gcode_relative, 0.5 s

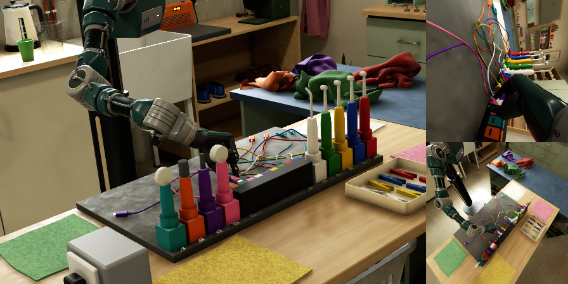R 580 -496 75, 55 -20 -81, 41 91 6, 4, tips 16 34 125, 16 60 126, 7 45 63, -10 43 56, -22 42 51. Base. Camera 1215 -1863 710, -42 84 -34, 91 41 -8

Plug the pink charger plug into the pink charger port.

G91 G1 X4.3 Y-1.3 Z-8.5 A0.1 B0.0 C0.5 S0.0
